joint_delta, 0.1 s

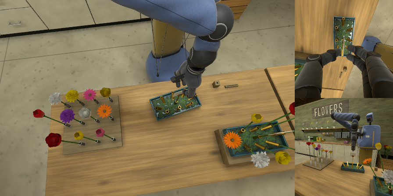R joints 130 48 -128 121 -72 20 -22, 638 -310 1046, -4 0 -100, -100 1 4, 17, tips 0 -20 176, 15 19 178, -15 19 178. Torso joints 684. Base. Camera 869 -557 1711, -33 11 -94, 33 95 -1

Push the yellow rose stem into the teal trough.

R497500500501501497501501t500501500i500500500m500500500 T525 B500500500
